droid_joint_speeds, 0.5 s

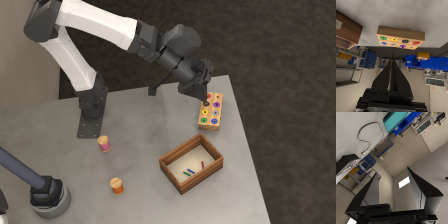R joints -57 -60 167 10 18 2, 270 -327 127, 95 27 -14, -18 87 46, 75. L joints 1 -14 134 16 83 -8, 397 277 87, 69 -14 -71, 21 98 1, 4. Camera 417 -472 1009, -10 60 -79, 100 5 -8

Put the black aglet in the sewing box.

[0.00, 0.00, 0.00, 0.00, 0.00, 0.00, 0.00, 0.74, -0.02, -0.10, 0.20, 0.17, 0.18, 1.00]
